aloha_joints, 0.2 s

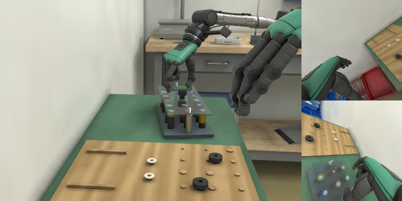R joints 133 79 -111 108 104 -58 -13, 531 -299 942, 2 -2 -100, 77 64 1, 40, tips 15 10 117, 15 86 121, 6 43 75, -10 40 66, -21 39 59. L joints 107 79 -51 123 88 -99 41, 441 294 1094, 0 1 -100, -100 1 0, 96, tips 15 12 123, 21 -106 124, 4 -106 125, -13 -107 122, -28 -104 102. Torso joints 162. Base. Camera 603 702 1227, 1 -95 -31, -100 -1 1
[1.873, 1.372, -0.897, 2.138, 1.536, -1.720, 0.717, 1.00, 0.015, 0.012, 0.123, 0.021, -0.106, 0.124, 0.004, -0.106, 0.125, -0.013, -0.107, 0.122, -0.028, -0.104, 0.102, 2.317, 1.376, -1.945, 1.883, 1.815, -1.018, -0.234, 0.42, 0.015, 0.010, 0.117, 0.015, 0.086, 0.121, 0.006, 0.043, 0.075, -0.010, 0.040, 0.066, -0.021, 0.039, 0.059, 0.162, 0.000, 0.000, 0.000]

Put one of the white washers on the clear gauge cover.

[1.872, 1.372, -0.898, 2.138, 1.535, -1.718, 0.716, 1.00, 0.015, 0.012, 0.123, 0.021, -0.106, 0.124, 0.004, -0.106, 0.125, -0.013, -0.107, 0.122, -0.028, -0.104, 0.102, 2.319, 1.235, -1.992, 1.875, 1.809, -0.935, -0.149, 0.29, 0.016, 0.018, 0.107, 0.016, 0.075, 0.108, 0.006, 0.043, 0.075, -0.010, 0.040, 0.066, -0.022, 0.040, 0.059, 0.162, 0.000, 0.000, 0.000]
